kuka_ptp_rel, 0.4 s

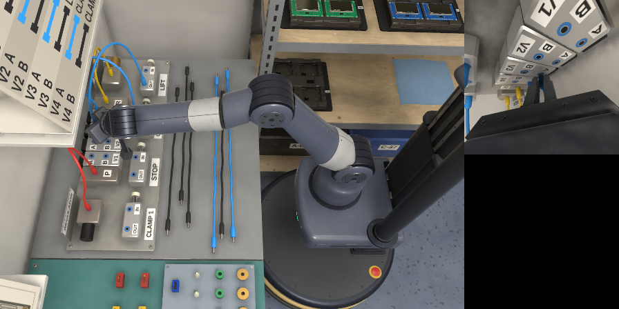R joints 0 48 52 -34 50 56, 752 -90 68, 52 -43 -74, 65 76 1, 11. Torso joints 302. Base. Camera 426 545 1073, -4 -48 -88, -100 1 4

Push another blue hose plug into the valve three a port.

PTP_REL {A1 -0.06, A2 -0.68, A3 -0.88, A4 0.63, A5 1.32, A6 -1.00}
GRIP(0.1)
